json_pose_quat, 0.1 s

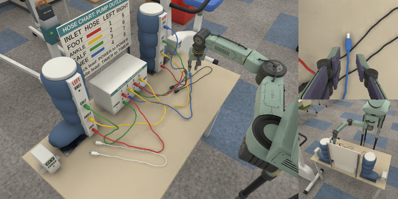R 686 -472 86, 12 -17 -98, -82 -57 0, 27. Base. Camera 340 479 913, 37 -54 -76, -81 -58 2
{"arm": {"position": [0.686, -0.472, 0.086], "rotation": [0.048, 0.882, -0.459, 0.092], "gripper": 0.027}, "base": [0.000, 0.000, 0.000]}

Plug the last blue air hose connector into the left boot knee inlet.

{"arm": {"position": [0.688, -0.476, 0.085], "rotation": [0.048, 0.883, -0.459, 0.092], "gripper": 0.024}}
